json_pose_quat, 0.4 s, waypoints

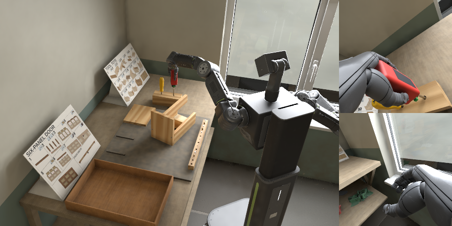R 366 -400 916, 28 77 -57, 95 -30 6, 33, tips 12 16 105, 17 62 105, 3 62 105, -10 63 102, -23 65 92. L 719 210 1036, 0 0 -100, -91 41 -1, 37, tips 13 -14 104, 18 -64 105, 3 -63 106, -11 -63 102, -23 -59 92. Base. Camera -1027 1024 2134, 74 -33 -58, -40 -92 2
{"right": {"position": [0.366, -0.400, 0.916], "rotation": [0.252, -0.707, -0.536, -0.387], "gripper": 0.033, "thumb": [0.012, 0.016, 0.105], "index": [0.017, 0.062, 0.105], "middle": [0.003, 0.062, 0.105], "ring": [-0.010, 0.063, 0.102], "little": [-0.023, 0.065, 0.092]}, "left": {"position": [0.719, 0.210, 1.036], "rotation": [0.001, -0.542, 0.840, -0.002], "gripper": 0.037, "thumb": [0.013, -0.014, 0.104], "index": [0.018, -0.064, 0.105], "middle": [0.003, -0.063, 0.106], "ring": [-0.011, -0.063, 0.102], "little": [-0.023, -0.059, 0.092]}, "base": [0.000, 0.000, 0.000]}

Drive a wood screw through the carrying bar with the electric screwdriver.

{"right": {"little": [-0.024, 0.065, 0.092]}, "left": {"position": [0.719, 0.211, 1.073], "gripper": 0.022, "thumb": [0.014, -0.034, 0.100], "index": [0.018, -0.055, 0.104], "middle": [0.003, -0.053, 0.104], "ring": [-0.011, -0.060, 0.102]}}
